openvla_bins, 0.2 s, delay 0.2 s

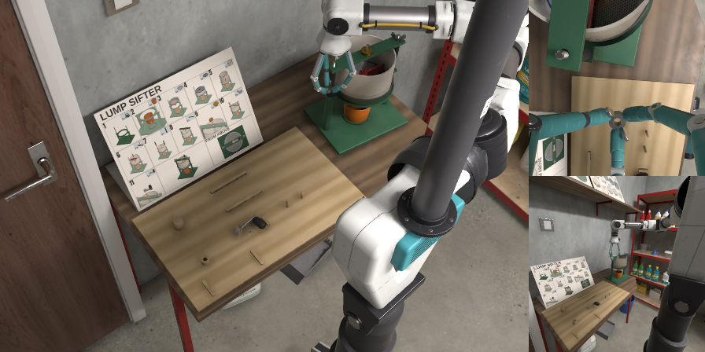R 164 -228 1732, -1 59 81, 18 79 -58, 14, tips 0 -13 199, 12 6 199, -10 7 198. Base. Camera 1543, 0 -59 -81

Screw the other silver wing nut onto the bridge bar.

133 106 132 129 110 104 0 128 128 128 128 128 128 128 128 128 128 128 128
